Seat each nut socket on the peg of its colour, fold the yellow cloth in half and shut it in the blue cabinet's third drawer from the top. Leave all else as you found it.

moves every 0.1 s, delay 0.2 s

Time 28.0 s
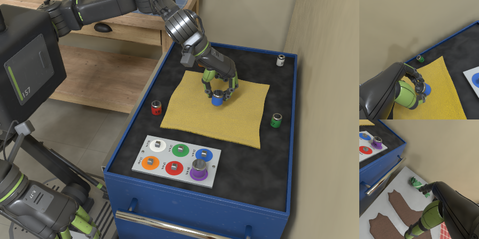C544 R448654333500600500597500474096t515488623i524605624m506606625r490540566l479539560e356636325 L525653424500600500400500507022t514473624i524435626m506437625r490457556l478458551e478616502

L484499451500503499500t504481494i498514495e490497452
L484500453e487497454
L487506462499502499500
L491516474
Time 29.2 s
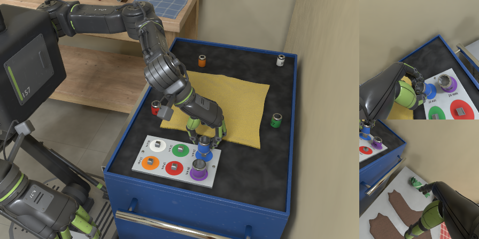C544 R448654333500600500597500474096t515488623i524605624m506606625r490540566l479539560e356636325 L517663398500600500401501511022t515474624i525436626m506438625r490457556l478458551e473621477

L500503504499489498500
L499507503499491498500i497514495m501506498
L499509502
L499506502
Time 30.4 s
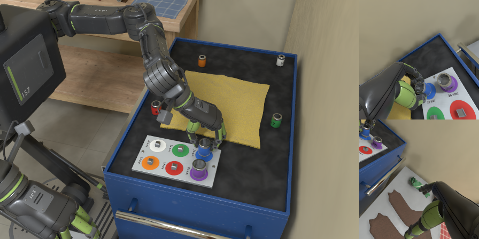C544 R448654333500600500597500474096t515488623i524605624m506606625r490540566l479539560e356636325 L517666398502600499402503517022t515474624i524436625m507437625r490457556l478458551e475623480

L500502501500519500500
L500501502500519501500
L499501502500518501500e503502512
L500500502500512500500
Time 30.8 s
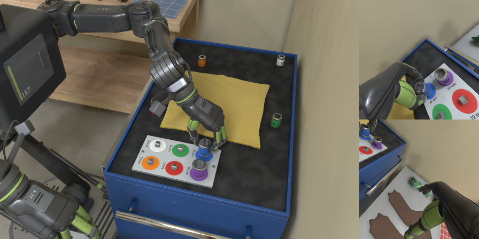C544 R448654333500600500597500474096t515488623i524605624m506606625r490540566l479539560e356636325 L517666398502600499410502544022t514474624i524436625m507437625r490457556l478458551e477625486

hold
L499497501
hold
hold
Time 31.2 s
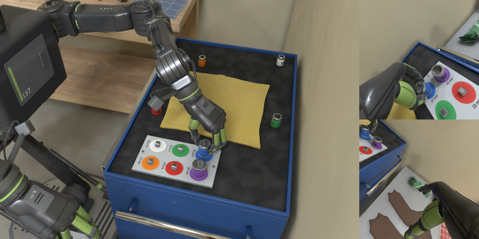C544 R448654333500600500597500474096t515488623i524605624m506606625r490540566l479539560e356637325 L517667398502600499415502553022t515474624i524435625m507437625r490457556l478458551e478625488

hold
L499498502
L499498503
hold
hold
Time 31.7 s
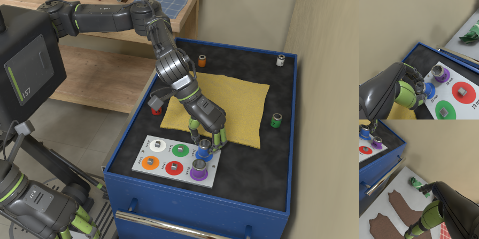C544 R448654333500600500597500474096t515488623i524605624m506606625r490540566l479539560e357637324 L517667398502600499415502553022t515474624i524435626m507437625r490457556l478458551e478625488

hold
L498500501502499499500
L498502501504498498500
L498504501
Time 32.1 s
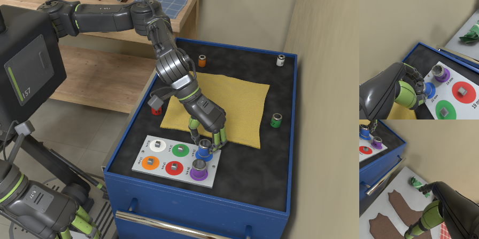C544 R448654333500600500597500474096t515488623i524605624m506606625r490540566l479539560e357637324 L517667398502600499415502553022t516474624i524435626m507437625r490457556l478458551e478624488

L499505502
hold
hold
hold
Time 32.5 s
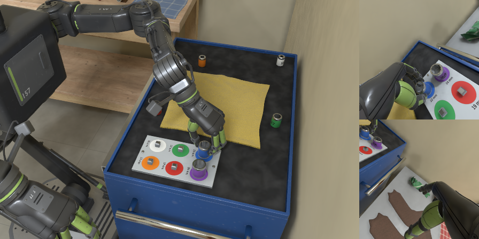C544 R448654333500600500597500474096t515488623i524605624m506606625r490540566l479539560e357637324 L517669398504600502414502552022t516474624i524435626m507437625r490457556l478458551e477625486

L499499502t502485497i498511497m500505499
Lt501495499i499504499m500502499
L499498502t500501500i500499500m500499500
L499497502t500503500i500497500m500497500
L499486502t500505500i500496500m500495500
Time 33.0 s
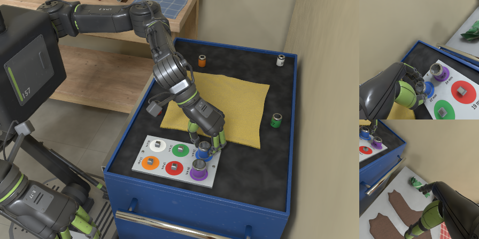C544 R448654333500600500597500474096t515488623i524605624m506606625r490540566l479539560e357637324 L517668398504600502414502552024t516474624i524434626m507437625r490457556l478458551e477625486

L498475503t500502500i500498500r500501502l500501501
L491469511500499500500t500506500i500493500m500491500r500502503
L483472522500498500500t499503500r500502506l501502505
L475481533499496501500m499495500r500500504l500501504
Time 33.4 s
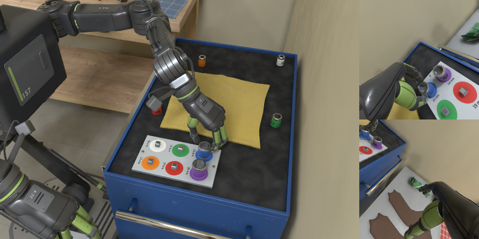C544 R448654333500600500597500474096t515488623i524605624m506606625r490540566l479539560e357637325 L517662399504600502414502552032t516478624i524430626m507432625r490458557l478459551e477621488

L470492542499496502500r500500503l500501503e504491540
L467498546499496502500r500500502l500500502e502492543
L466499546500495502500r500500502
L465500546500495502500r500500502l501500502
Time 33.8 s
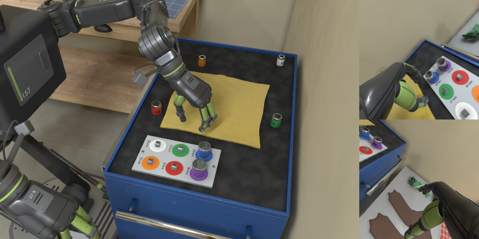C544 R448653333500600500597500474096t515488623i524605624m506606625r490540566l479539560e356636325 L506655414503600501412502547041t515481624i524424626m506425625r490459562l478461556e479616505

L465499545500496502500r500500502
L466500544500496502500r500500502l500500502
L470504541500496502500l500500502
L480512528500497501500e495502523
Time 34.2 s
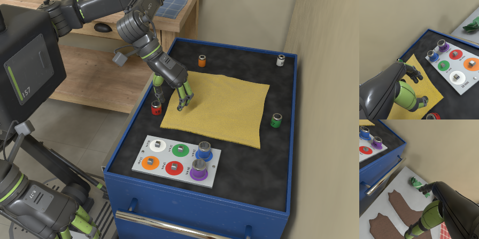C544 R448654333500600500597500474096t515488623i524605624m506606625r490540566l479539560e356636325 L492655433501600500409501541041t515481624i524424626m506425625r490459565l479461558e477616522

L489518514
L496514505
hold
L499500501
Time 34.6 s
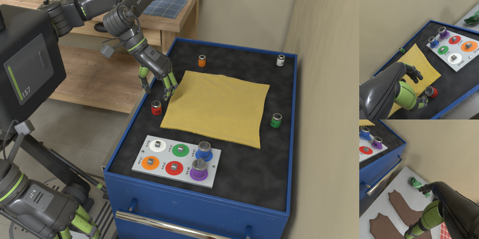C544 R448654333500600500597500474096t515488623i524605624m506606625r490540566l479539560e357637324 L484661442501600500408501538041t515481624i524424626m506425625r490459566l478461560e476618528

hold
L499501501
L498509500
L498518499t500496500i499507499m500505500
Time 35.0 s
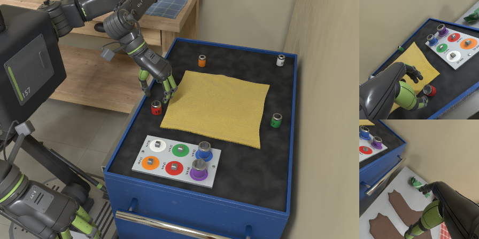C544 R448654333500600500597500474096t515488623i524605624m506606625r490540566l479539560e356637325 L484661442500600500407500538041t515481624i524424626m506425625r490459566l478461560e476618528

L498521500
L499519501t500496500i500506500m500505500
L499511502t500497500i500504500m500505500
Lt500497500i500504500m500505500
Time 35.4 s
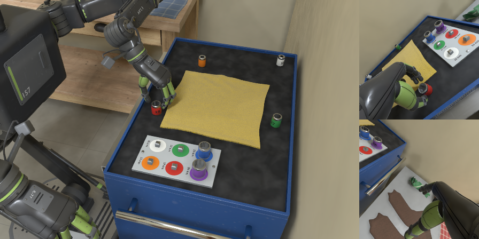C544 R448654333500600500597500474096t515488623i524605624m506606625r490540566l479539560e357637324 L484669442500600500408500538033t515478624i523431625m506429625r490459566l478461560e477623527

Lt500497500i500505500m500505500
Lt500496500i500505500m500505500
L500499501t500501500i500499500m500505500
Lt500499500i500502500m500501500
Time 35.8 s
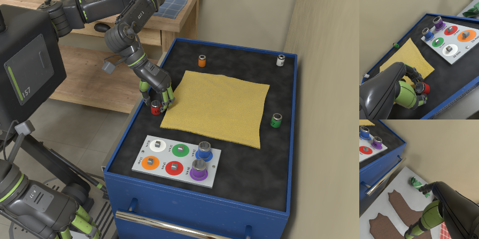C544 R448654333500600500597500474096t515488623i524605624m506606625r490540566l479539560e356637325 L484671442500600500407500538025t515475624i524435626m506435625r490459566l478461560e477623528

Lt501491498i499505499m500503498r500500499l501500499
Lt501483496i499508498m500505497r500500497l501500497
L499498501t501487497i499506498
L499495501t501486497i499507498r500500497l501500497
L499485501m500506498r500500497
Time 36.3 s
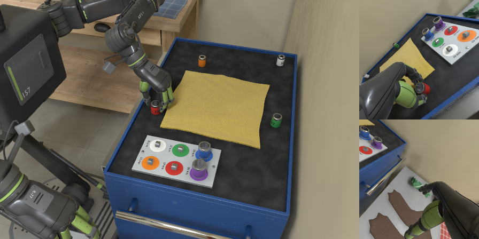C544 R448654333500600500597500474096t515488623i524605624m506606625r490540566l479539560e356637325 L484671442500600500408500538022t515474624i524436626m506437625r490459563l479461557e477623527

L500474501l500500498
L501463496500501500500t501485496i499508497r500500497l500500498
L503458489500503500500t502484495i499509497m499507497l500500498e498479490
L507470472500508500500t502482495i498510497m499508497r500499497l500499498e501483478
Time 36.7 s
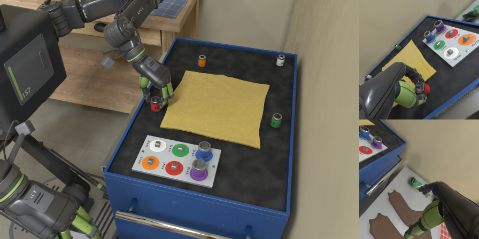C544 R448654333500600500597500474096t515488623i524605624m506606625r490540566l479539560e356637325 L484663442500600500408500538022t515474624i524436626m507437625r490460561l479461555e476619527

L511487457500512500500t502481494m499509496l500499498
L513497449500514500500r500499498l500499498
L513499448499514500500r500499498
L512499449499514500500
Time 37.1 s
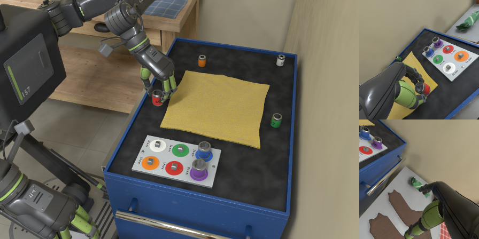C544 R448654333500600500597500474096t515488623i524605624m506606625r490540566l479539560e356637325 L488653427500600501413499550021t515473624i524436625m505437625r490459557l478460552e478615514

L512499449499514499500
L512499449499514499500e497505457
L512501450499514499500e494504457
L511507458499512499500
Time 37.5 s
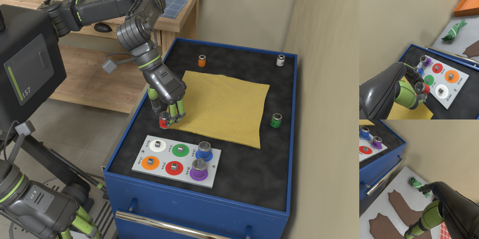C544 R448654333500600500597500474096t515488623i524605624m506606625r490540566l479539560e356636325 L493653405500600501426499567021t515473624i524436625m505437625r490458556l478459551e478617495

L508515469499509500500
L505521484
L502522496499502499500
L500514502
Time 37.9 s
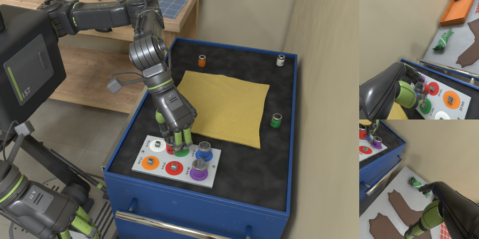C544 R448654333500600500597500474096t515488623i524605624m506606625r490540566l479539560e357637324 L497659387499600501437499578021t515473624i524436625m505437625r490458556l478459551e476621483

hold
hold
hold
L499502502498500500500
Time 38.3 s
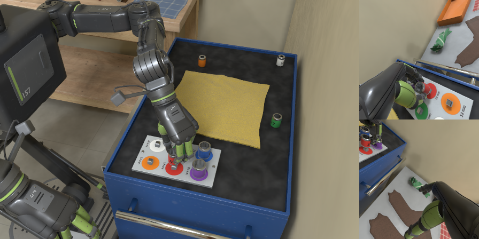C544 R448653333500600500597500474096t515488623i524605624m506606625r490540566l479539560e356636325 L497663388500600500438500578021t515473624i524436625m505437625r490458556l478459551e476624484

L499505503
L499508503498500500500
L499510502
L500511502500500500500t501482495r499499500l500499500
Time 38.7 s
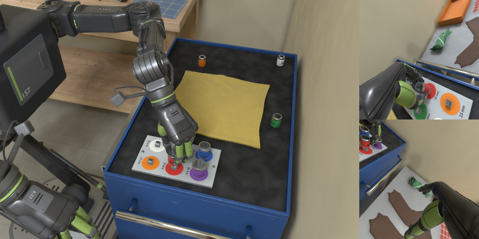C544 R448654333500600500597500474096t515488623i524605624m506606625r490540566l479539560e356637325 L497664388500600498438501578021t515473624i524436625m505437625r490458556l478459551e477625485

L499509501
L499507502
hold
hold
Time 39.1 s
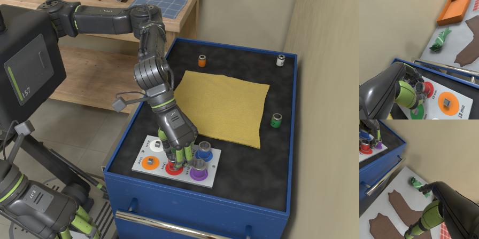C544 R448654333500600500597500474096t515488623i524605624m506606625r490540566l479539560e356637324 L497669387500600498438502578021t515473624i524436626m505437625r490457556l478458551e478628485

hold
L499499502t500487497i499509498m501507498
L499498502t500496499i500503499m500502499
Lt500501500i500499500m500499500
L499497502t500503500i499497500m499497500
L499487502t500505500i499495500m500496500
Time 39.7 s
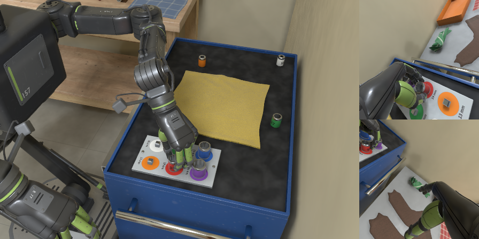C544 R448654333500600500597500474096t515488623i524605624m506606625r490540566l479539560e356636324 L497669388500600498438502578023t515473624i524435626m506436625r490457556l478458551e478628485

L500476502t500502500i500498500m500498500r500501502l500501501
L507469506499498499500t500505500i500494500m500493500r500501504l500500502e498484500
L517470511499495498500m500494500l501502505e498483505
L530480519498492496500t500503500i500497499r501503504l500501503
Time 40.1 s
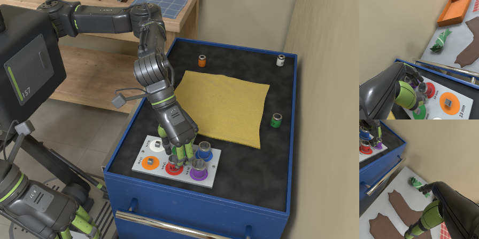C544 R448653333500600500597500474096t515488623i524605624m506606625r490540566l479539560e356636325 L498662388500600498438502578031t515477624i524430626m505432625r490458557l478459552e477623486

L540492525497489495500m501499500r501502504l501502505
L545497528497488495500l501501504
L544497528497488495500r500500502
L543497527497488494500r500500502
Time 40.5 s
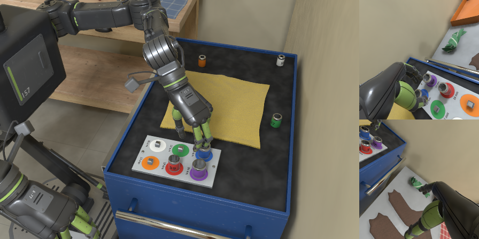C544 R448654333500600500597500474096t515488623i524605624m506606625r490540566l479539560e357636325 L512656396506600495428508569039t515480624i524426625m506426625r491461563l478461557e478622492

L543497527497488494500e502501510
L544497527497488494500e501500508
L544497527497488494500r499499501e501502506
L544498527497488494500e501503503
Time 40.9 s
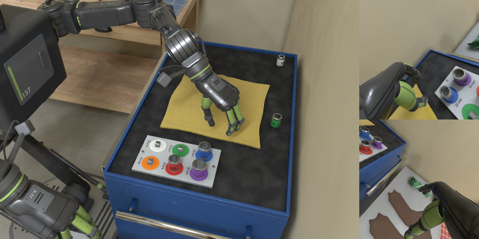C544 R448654333500600500597500474096t515488623i524605624m506606625r490540566l479539560e356637325 L532655407515599492418516555039t515480624i524426625m506427625r491461565l479461559e479622497

L544498528497488494500
L544498528497488494500
L543498526497488494500
L541499524497489494500
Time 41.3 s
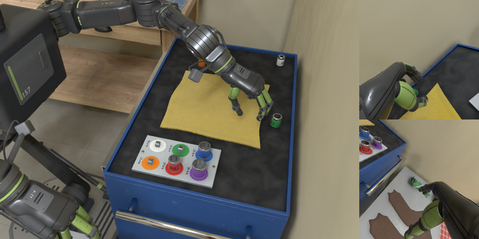C544 R448654333500600500597500474096t515488623i524605624m506606625r490540566l479539560e356636325 L552654418524597492411526539039t515480624i524426625m506427625r490460566l479461559e480624498

L536503523497490495500
L523511515498493496500
L510517507
L502511503500499499500
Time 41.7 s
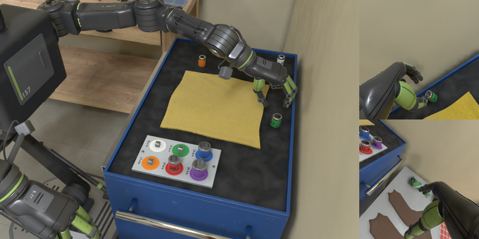C544 R448654333500600500597500474096t515488623i524605624m506606625r490540566l479539560e356636325 L570656427532594492408533523039t515480624i524426625m506427625r490460566l479461559e479627494

hold
L499499501
L499499501
L498501501
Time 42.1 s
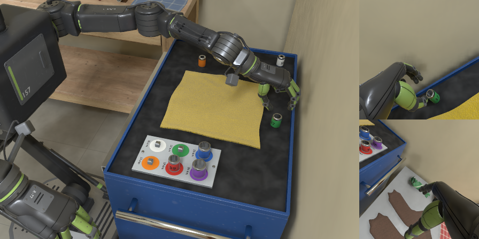C544 R448654333500600500597500474096t515488623i524605624m506606625r490540566l479539560e356636325 L571659428533594492409534522039t515480624i524426625m506427625r490460566l479461559e480629494

L497511500
L496523499t500495501i500504501m500505500
L497527500e501511500
L498522501t500495500i500505500m500505500e500507500
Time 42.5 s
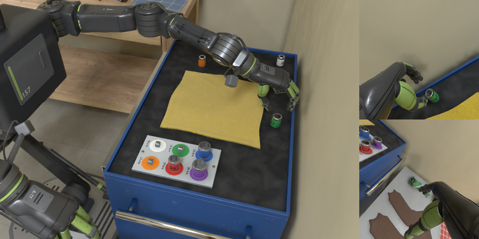C544 R448654333500600500597500474096t515488623i524605624m506606625r490540566l479539560e356636325 L570664427533594492409534522037t515479624i524427625m506428625r490460566l479461559e480631494

L498512502t500494500i500507500m500505500
L498503501t500494500i500507500m500505500
Lt500495500i500506500m500505500
Lt500500499i500501499m500506499
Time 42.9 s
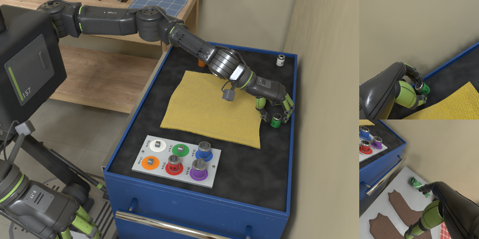C544 R448654333500600500597500474096t515488623i524605624m506606625r490540566l479539560e356637325 L570671427533594492409534522023t515473625i524434626m506435626r490460566l479461559e480633495

Lt501494499i499505499m500502499
Lt502485496i499508498m500504498r500500498l500500498
Lt502482495i499509498m500505498r500500497l501500497
hold
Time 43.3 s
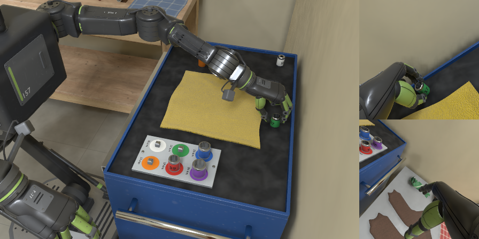C544 R448654333500600500597500474096t515488623i524605624m506606625r490540566l479539560e356637325 L569671427533594492409534522021t515473625i524436626m506437625r490460566l479461559e480633495

L499498502i498509497m499506497r500500497l501499497
L499496502i498510497m499507497r500500497
L500486501t502484496l500500498
L499476501r500499497l500500498
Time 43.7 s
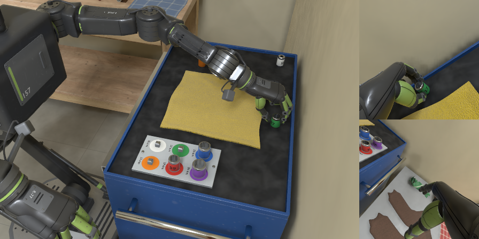C544 R448654333500600500597500474096t515488623i524605624m506606625r490540566l479539560e356637324 L569670427533594492409534522018t515471624i524436626m506438625r490460561l479460555e480633495

L496463500500501500500m500505498l500500498
L491458499500503500500t502483495i498511497r500499497l500499498
L476468493501508502500t502481494i498512496m500506498l500499498
L461485487502513503500t502480493m500507497r500499498
